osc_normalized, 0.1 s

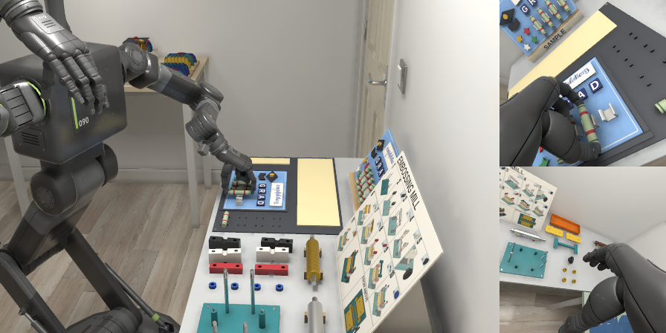R 425 -408 526, -1 0 -100, 100 0 -1, 96, tips 15 -12 123, 21 106 124, 4 106 125, -13 107 122, -28 104 102. L 374 237 27, 0 0 -100, -92 -38 0, 40, tips 15 -9 124, 15 -83 125, 6 -45 62, -10 -42 56, -22 -42 51. Base. Camera 1080 -1048 818, -42 80 -44, 89 45 -2

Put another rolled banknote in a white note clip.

[0.000, 0.000, 0.000, 0.000, 0.000, 0.000, -1.00, 0.000, 0.000, 0.000, 0.000, 0.000, 0.000, 0.000, 0.000, 0.000, 0.000, 0.000, 0.000, 0.000, 0.000, 0.000, -0.003, 0.004, -0.019, 0.000, 0.000, 0.000, 0.48, 0.000, 0.000, 0.000, 0.000, 0.000, 0.000, 0.000, 0.000, 0.000, 0.000, 0.000, 0.000, 0.000, 0.000, 0.000, 0.000, 0.000, 0.000]
